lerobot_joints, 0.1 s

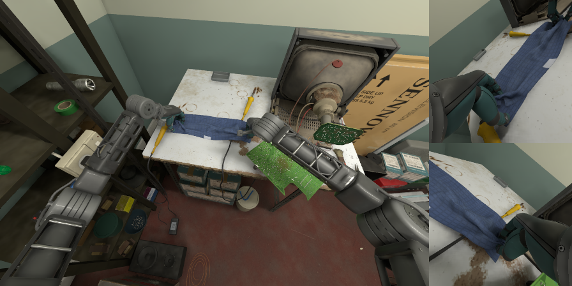R joints 71 28 -75 83 42 -67 53, 674 -85 766, 4 0 -100, 99 9 4, 0, tips 16 45 120, 21 61 124, 4 60 124, -12 60 121. L joints 48 32 -31 77 52 -69 -8, 693 254 766, 4 -1 -100, -89 45 -4, 42, tips 15 -18 124, 21 -75 125, 4 -75 125, -13 -75 121. Torso joints 167. Base. Head 8 55. Camera 231 10 1320, 57 8 -82, 14 -99 0
{"right_j1.pos": 70.6, "right_j2.pos": 27.6, "right_j3.pos": -75.3, "right_j4.pos": 83.0, "right_j5.pos": 41.7, "right_j6.pos": -67.3, "right_j7.pos": 52.9, "right_grip.pos": 0, "right_thumb_x.pos": 16.2, "right_thumb_y.pos": 44.9, "right_thumb_z.pos": 120.4, "right_index_x.pos": 20.6, "right_index_y.pos": 60.6, "right_index_z.pos": 124.0, "right_middle_x.pos": 3.8, "right_middle_y.pos": 60.1, "right_middle_z.pos": 123.6, "right_ring_x.pos": -12.5, "right_ring_y.pos": 60.4, "right_ring_z.pos": 121.4, "left_j1.pos": 48.0, "left_j2.pos": 31.9, "left_j3.pos": -31.3, "left_j4.pos": 76.5, "left_j5.pos": 51.6, "left_j6.pos": -69.0, "left_j7.pos": -8.4, "left_grip.pos": 44, "left_thumb_x.pos": 15.0, "left_thumb_y.pos": -18.3, "left_thumb_z.pos": 124.2, "left_index_x.pos": 21.1, "left_index_y.pos": -75.0, "left_index_z.pos": 125.1, "left_middle_x.pos": 4.1, "left_middle_y.pos": -75.4, "left_middle_z.pos": 125.1, "left_ring_x.pos": -12.7, "left_ring_y.pos": -75.5, "left_ring_z.pos": 121.2, "t1.pos": 166.6, "forward.pos": 0.0, "left.pos": 0.0, "turn_left.pos": 0.0, "pan.pos": 8.0, "tilt.pos": 55.0}

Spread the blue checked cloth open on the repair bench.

{"right_j1.pos": 70.6, "right_j2.pos": 27.6, "right_j3.pos": -75.3, "right_j4.pos": 83.0, "right_j5.pos": 41.7, "right_j6.pos": -67.3, "right_j7.pos": 52.9, "right_grip.pos": 7, "right_thumb_x.pos": 15.6, "right_thumb_y.pos": 39.6, "right_thumb_z.pos": 121.8, "right_index_x.pos": 20.5, "right_index_y.pos": 60.8, "right_index_z.pos": 124.0, "right_middle_x.pos": 3.9, "right_middle_y.pos": 59.8, "right_middle_z.pos": 123.5, "right_ring_x.pos": -12.5, "right_ring_y.pos": 58.6, "right_ring_z.pos": 121.4, "left_j1.pos": 48.0, "left_j2.pos": 31.9, "left_j3.pos": -31.3, "left_j4.pos": 76.5, "left_j5.pos": 51.5, "left_j6.pos": -68.9, "left_j7.pos": -8.4, "left_grip.pos": 44, "left_thumb_x.pos": 15.0, "left_thumb_y.pos": -17.4, "left_thumb_z.pos": 123.9, "left_index_x.pos": 21.2, "left_index_y.pos": -74.9, "left_index_z.pos": 125.2, "left_middle_x.pos": 4.1, "left_middle_y.pos": -75.8, "left_middle_z.pos": 125.1, "left_ring_x.pos": -12.6, "left_ring_y.pos": -75.5, "left_ring_z.pos": 121.1, "t1.pos": 166.6, "forward.pos": 0.0, "left.pos": -0.1, "turn_left.pos": 0.0, "pan.pos": 8.1, "tilt.pos": 55.0}
